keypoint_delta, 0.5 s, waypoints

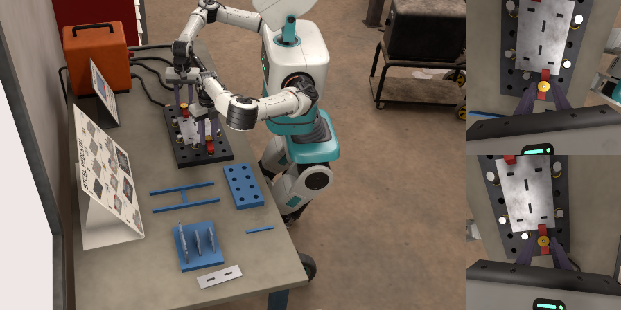R -175 1240 1696, 0 100 0, -100 0 1, 38. L -71 1242 1491, 0 100 0, 84 0 54, 38. Base. Camera 1308, 1 66 75, 100 -2 0

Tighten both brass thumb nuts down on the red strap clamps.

R499500500472500551533501449 L500499501446500524554500472 B500500500
